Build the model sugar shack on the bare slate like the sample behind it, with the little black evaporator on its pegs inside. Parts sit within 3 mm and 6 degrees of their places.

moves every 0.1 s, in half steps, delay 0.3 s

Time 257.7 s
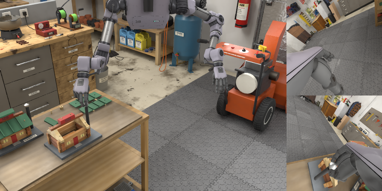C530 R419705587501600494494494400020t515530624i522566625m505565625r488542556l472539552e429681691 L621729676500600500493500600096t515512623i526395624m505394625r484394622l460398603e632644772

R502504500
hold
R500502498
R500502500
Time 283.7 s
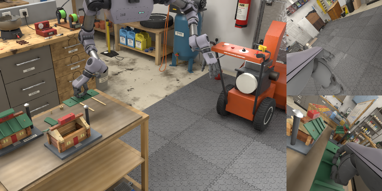C530 R401720630494600496419493442000t515537608i521552610m505544563r488542556l472539551e401656725 L606709688500600500459500591096t515512623i526395624m505394625r484394622l460398603e584623782

R521450405508502508500
R521454403510500512500
R521458401510500514500
R521468399512500516500
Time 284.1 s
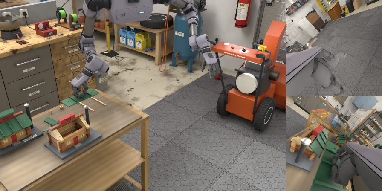C530 R405710613492600498419492441000t515537608i521552610m505545563r488542556l472540551e404666706 L606709688500600500459500591096t515512623i526395624m505394625r484394622l460398603e584623782

R519476395514500516500
R517488393517500517500
R515500391519500519500
R511520394519500519500
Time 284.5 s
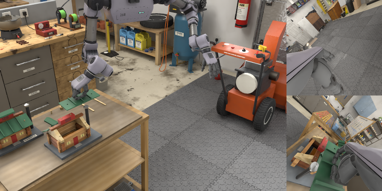C530 R409701589481598508420489441000t515537608i521552610m505545563r488542556l472540551e413673680 L606709688500600500459500591096t515512623i526395624m505394625r484394622l460398603e584623782

R505536398519500519500
R497552412517500519500
R492562424515498518500
R488564448510498514500
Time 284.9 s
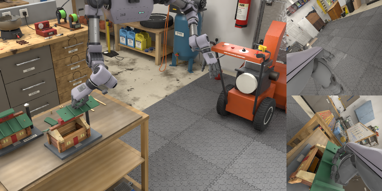C530 R411701570470593520421487440000t515537608i521552610m505545563r488542556l472540551e425670654 L606709687500600500459500591096t515512623i526395624m505394625r484394622l460398603e584623782

R487556468508498510500
R488548486504498506500
R488538496
R490526502500500500500
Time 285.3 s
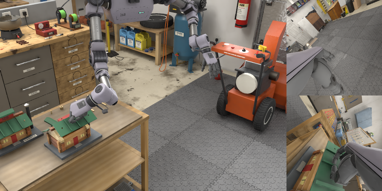C530 R409714554457585532423485438000t515537608i521552610m505545563r488542556l472540551e434660634 L606709687500600500459500591096t515512623i526395624m505394625r484394622l460398603e584623782

hold
R500502500
hold
hold
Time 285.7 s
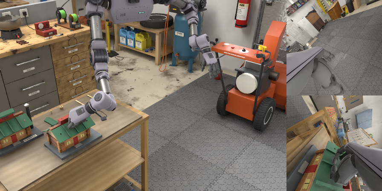C530 R407720553455583533424484437000t515537608i521552610m505545563r488542556l472540551e436656628 L606709688500600500459500591096t515512623i526395624m505394625r484394622l460398603e584623781

hold
R498502502498498500500
R494504504498496502500
R492508504
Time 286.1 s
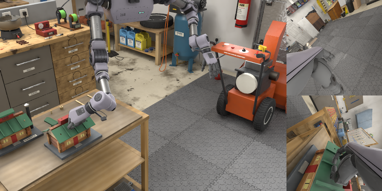C530 R407721553456583533424484437000t515537608i521552610m505545563r488542556l472540551e436656628 L606709688500600500459500591096t515512623i526395624m505394625r484394622l460398603e584623781

R494508502
R496506502
R496506504
R498506502
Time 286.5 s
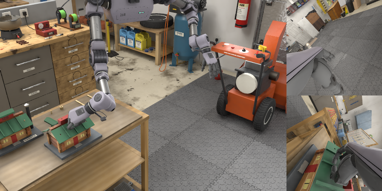C530 R406722554454583532425483436000t515537608i521552610m505545563r488542556l472540551e435657630 L606709688500600500459500591096t515512623i526395624m505394625r484394622l460398603e584623781

R500506500
R498508502
R496510506
R496510506
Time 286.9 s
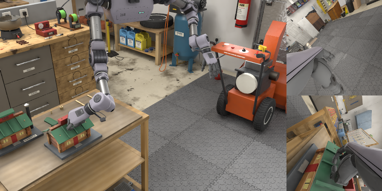C530 R405723554454583532425483436000t515537608i521552610m505545563r488542556l472540551e435657630 L606709688500600500459500591096t515512623i526395624m505394625r484394622l460398603e584623781

R496504502
R498502500
hold
hold
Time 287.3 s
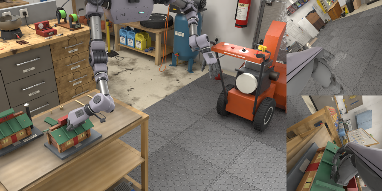C530 R404725555454583532425483436000t515537608i521552610m505545563r488542556l472540551e435658630 L606709688500600500459500591096t515512623i526395624m505394625r484394622l460398603e584623781

Rt502512494i499489493
Rt500499500i500499500
Ri500501500
Rt500499500
Rt500499500i500501500
Rt500498500i500501500
Rt500494500i500505499m500500501
Rt500492501i501509499m500499505r500498505l500499504
Rt501491501i501507500m500498507r500497506
Rm500498508r500498507l500499505
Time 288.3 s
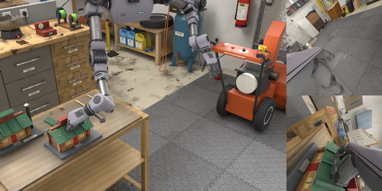C530 R404725555454583532425483436000t515536608i521554610m505545563r488542556l472540551e435658630 L606709688500600500459500591096t515512623i526395624m505394625r484394622l460398603e584623781

R502494500t501495501m500500506r500500506l500499505
R508482496m500501504
R512462492t500498501
R512438492t499502500r500500501l500500501
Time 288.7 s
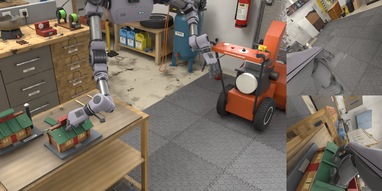C530 R404725555454583532425483436009t516528608i522562609m505543570r489540561l473539555e435657630 L606709687500600500459500591096t515512623i526395624m505394625r484394622l460398603e584623781

R506426496t499497500i500506500m500500501
R500422498t500494500i501509500
R498428498t500490500i501512500
R498446498t500490501i501511500
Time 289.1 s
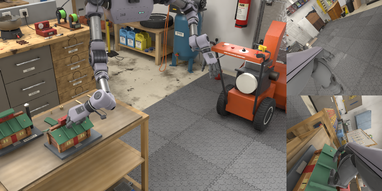C530 R406717553454583531425483436012t516526609i522562610m505544573r489540565l473538559e434659632 L606709688500600500459500591096t515512623i526395624m505394625r484394622l460398603e584623781

R500468498t500494500
R500484500t500498500
R500496500t500500499
hold
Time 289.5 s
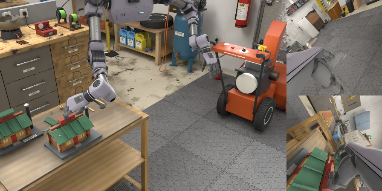C530 R406703553454583531425483436026t515517609i523574610m505544574r489540566l473538559e431660634 L606709688500600500459500591096t515512623i526395624m505394625r484394622l460398603e584623781

hold
B496499497
B485494490
B472488482
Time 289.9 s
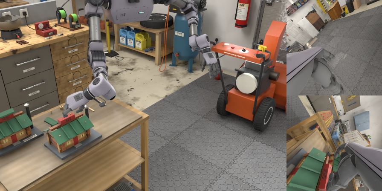C530 R406701553454583532425483436030t515515608i524578610m505544574r489540566l473538559e431660634 L606709688500600500459500591096t515512623i526395624m505394625r484394622l460398603e584623781

B465485479
B470487482
B484493490
hold
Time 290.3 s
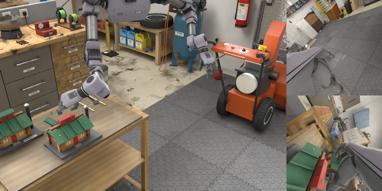C530 R395701561455583533423483439030t515515608i524578610m505544574r489540566l473538559e425660639 L599709689500600500463500593096t515512623i526395624m505394625r484394622l460398603e582623783

hold
hold
hold
hold
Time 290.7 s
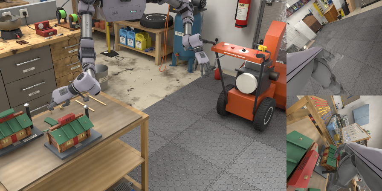C530 R385701569456583534421483441030t515515608i524578610m505544574r489540566l473538559e415660647 L593709690500600500465500594096t515512623i526395624m505394625r484394622l460398603e577623785

hold
R492512512498498496500
R481526529494496490500
R469544547488494484500
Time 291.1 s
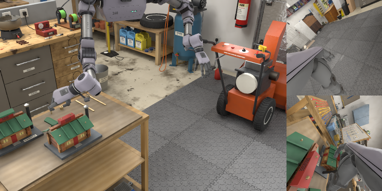C530 R386701568456583534421483441030t515515608i524578610m505544574r489540566l473538559e416660647 L594709690500600500465500594096t515512623i526395624m505394625r484394622l460398603e578623785

R462556559483494481500
R456562563483492477500
R454566563483492475500
R454566563483492475500
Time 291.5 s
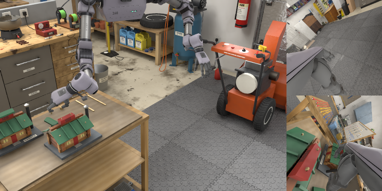C530 R382708575462589527422486439030t515515608i524578610m505544574r489540566l473538559e410665655 L594709690500600500465500594096t515512623i526395624m505394625r484394622l460398603e578623785

R454566565483492475500
R454566565485492476500
R452566566485492476500
R454564565487494476500
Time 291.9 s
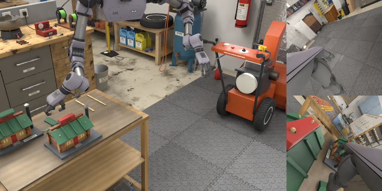C530 R374720586476596516423491436030t515515608i524578610m505544574r489540566l473538559e393669675 L594709690500600500465500594096t515512623i526395624m505394625r484394622l460398603e578623785

R456560561489494480500
R462554557491496484500
R469546547494498490500
R479538531
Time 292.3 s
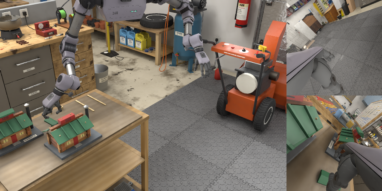C530 R365734600492600505426497433030t515515608i524578610m505544574r489540566l473538559e376665693 L594709690500600500465500594096t515512623i526395624m505394625r484394622l460398603e578623785

R489530518
R496518508500498500500
R498508502
R500502500500500500500
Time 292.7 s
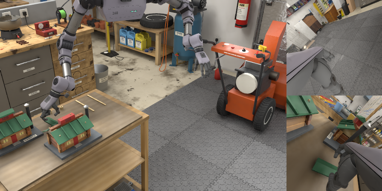C530 R358745609500600500427500431030t515515608i524578610m505544574r489540566l473538559e370661700 L594709690500600500465500594096t515512623i526395624m505394625r484394622l460398603e578623785

hold
R500500500
hold
R500502498
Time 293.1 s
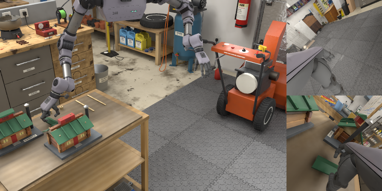C530 R357747611500600500428500431030t515515608i524578610m505544574r489540566l473538559e371661701 L594709690500600500465500594096t515512623i526395624m505394625r484394622l460398603e578623785

R500510498
R502520498
R502524500
R500524500
R500522500
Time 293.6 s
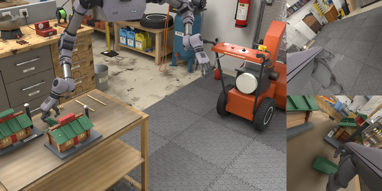C530 R357748610500600500428500431030t515515608i524578610m505544574r489540566l473538559e372662700 L594709690500600500465500594096t515512623i526395624m505394625r484394622l460398603e578623785

R500520500
R500512500
hold
Rt500502500i500499500
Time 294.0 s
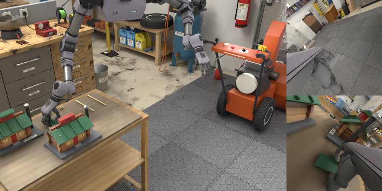C530 R358753610500600500428500431030t515515608i524578610m505544574r489540566l473538559e375664698 L594709690500600500465500594096t515512623i526395624m505394625r484394622l460398603e578623785

Rt500505500i500496500
hold
Ri500496500
Rt500499500i499496500
Ri499496500
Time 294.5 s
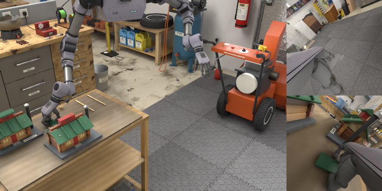C530 R357754610500600500428500431029t515516608i524576609m505544573r489540566l473538559e376664698 L594709690500600500465500594096t515512623i526395624m505394625r484394622l460398603e578623785

Rt500503500i500499500
Rt501507499i500497499m500500499r500500498l500500499
Rt501511499i500494498m500500497r500500497l500500497
Rt501512498i499492497
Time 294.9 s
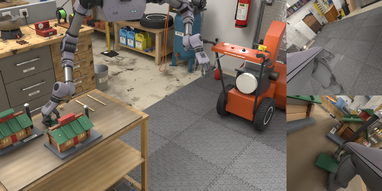C530 R357754610500600500428500431026t515516608i523571609m505544573r489540566l473538559e376664698 L594709690500600500465500594096t515512623i526395624m505394625r484394622l460398603e578623785

R500502502t501513498i499492497m500500497r500500497
R500490500500498500500m500500497r500500497l500500498
R502476498500494500500i499491498m500500497l500500498
R506464492500484500500m500500497r500500497l500500498
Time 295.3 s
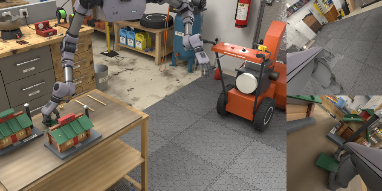C530 R358754610500600500428500431023t515519607i523570608m505544570r489540563l473538556e376664698 L594709690500600500465500594096t515512623i526395624m505394625r484394622l460398603e578623785

R514456488500472500500t502510498i499490497m500500497l500501498
R521448479500466500500
R529442471500466500500m500500497r500501498l500501498
R533438463500464500500
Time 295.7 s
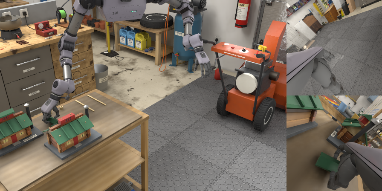C530 R359749609500600500434500425022t515520608i523571609m505544567r489540559l473538554e372662700 L594709690500600500465500594096t515512623i526395624m505394625r484394622l460398603e578623785

R537436461500464500500
R537436459500464500500m500501499r500501499l500501499
R539438457500464500500
R541440453500466498500
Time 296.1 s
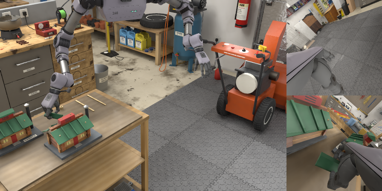C530 R365736603500600500456500410022t515520608i523571609m505544564r488541557l473539552e365658700 L594709690500600500465500594096t515512623i526395624m505394625r484394622l460398603e578623785

R542440449500464498500i499490496r500501499l500501499
R542442449500464500500
R540448449500466500500
R542452449500464500500
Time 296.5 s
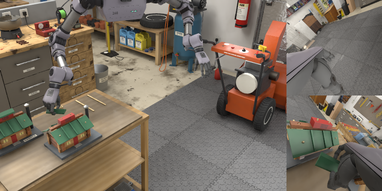C530 R372725595500600500477500403023t515520608i523571609m505545563r488542557l472540552e360654695 L594709690500600500465500594096t515512623i526395624m505394625r484394622l460398603e578623785

R540454449500464500500
R538458447500464500500
R536466449500464500500
R534474451500464500500
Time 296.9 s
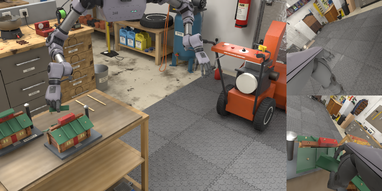C530 R382712582500600500507500400023t515520608i523571609m505545563r488543556l472541551e359653686 L594709690500600500465500594096t515512623i526395624m505394625r484394622l460398603e578623785

R533480453500464500500
R529488455500464500500
R525496459500466500500
R519506467500468500500
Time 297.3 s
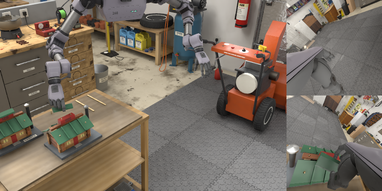C530 R390706571499600500533500406023t515520608i523571609m505545563r488543556l472541551e362653675 L594709690500600500465500594096t515512623i526395624m505394625r484394622l460398603e578623785

R513514474500470500500
R507516484500478500500
R504518492500486500500
R500514498
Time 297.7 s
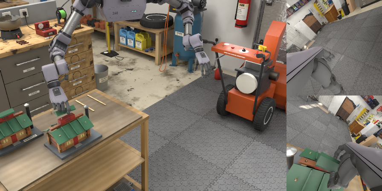C530 R395705563500600500555500417023t515520608i523571609m505545563r488543556l472541551e369654664 L594709690500600500465500594096t515512623i526395624m505394625r484394622l460398603e578623785

hold
hold
hold
R500504502500502498500
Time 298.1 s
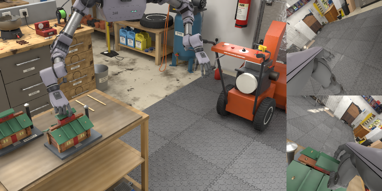C530 R396709562500600500562500422023t515520608i523571609m505545563r488543556l472541551e372655660 L594709690500600500465500594096t515512623i526395624m505394625r484394622l460398603e578623785

R500508502498504496500
R500510502
R500508502
R500506500500500498500
R498506500
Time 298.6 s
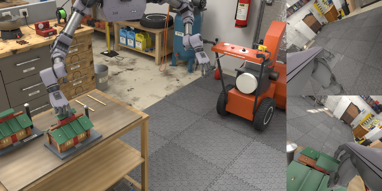C530 R396709562501600500561499421023t515520608i523571609m505545563r488543556l472541551e372655660 L594709690500600500465500594096t515512623i526395624m505394625r484394622l460398603e578623785

R500504500
R502504498
hold
R500502500
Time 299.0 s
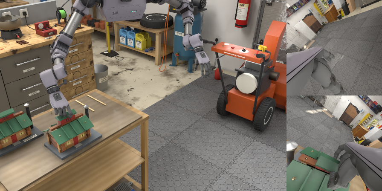C530 R396711562502600499561498421023t515520608i523571609m505545563r488543556l472541551e372655661 L594709690500600500465500594096t515512623i526395624m505394625r484394622l460398603e578623785

hold
hold
R500500500
hold
hold
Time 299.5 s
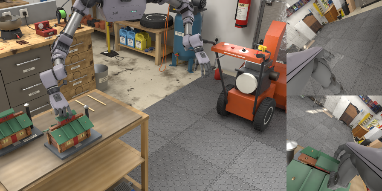C530 R396712562502600499561498421023t515520608i523571609m505545563r488543556l472541551e373655660 L594709690500600500465500594096t515512623i526395624m505394625r484394622l460398603e578623785

hold
R500502500
R500504500
R500506500t502508498i499492497
Rt501503499i500497499
Rt500499500i500501500
hold
Rt500499500
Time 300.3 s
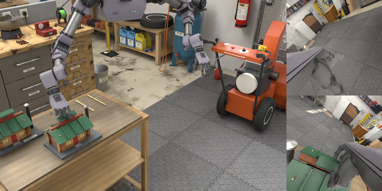C530 R396712562502600499561498421023t515520608i523571609m505545563r488543556l472541551e373655660 L594709690500600500465500594096t515512623i526395624m505394625r484394622l460398603e578623785

Rt500499500i500501500
Rt500497500i500503500
Rt500495501i500504500
hold
Rt500499500i500502500m500499505r500498504l500498504
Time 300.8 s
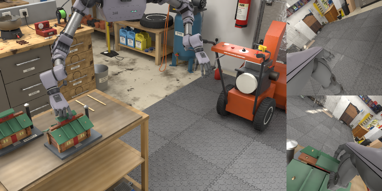C530 R396713562502600499561498421025t515519608i523573609m505545563r488543556l472541551e373655660 L594709690500600500465500594096t515512623i526395624m505394625r484394622l460398603e578623785

R502496500m500500506r500497506l501497505
R502480502t501501499m500500506r500497507l501498506
R502458506m500500506r500499506l500499505
R504436514m500499505r500500504
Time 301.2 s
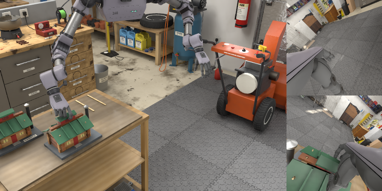C530 R396713562502600499561498421031t515514609i524577610m505544565r488541558l472539553e373656660 L594709690500600500465500594096t515512623i526395624m505394625r484394622l460398603e578623785

R509424524t500498502i500502502m500499504r500501503l500500502
R513420532t500495506i500505507l500500501
R513422534t500491512i501508512r500500501
R511434528t499490514i500507513
